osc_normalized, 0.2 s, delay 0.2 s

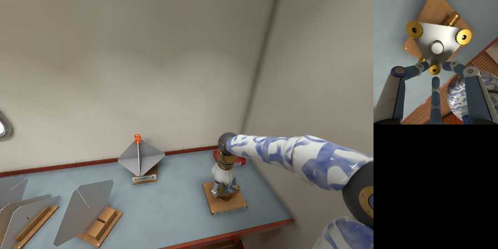R 412 82 111, 0 -1 -100, -89 -46 0, 33, tips 0 -25 147, 21 12 146, -22 12 147. Base. Camera 28 166 669, 83 13 -54, 16 -99 0

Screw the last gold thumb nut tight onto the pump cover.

[0.000, 0.000, 0.000, 0.000, 0.000, 0.000, 0.53, 0.000, 0.000, 0.000, 0.000, 0.000, 0.000, 0.000, 0.000, 0.000, 0.000, 0.000, 0.000]
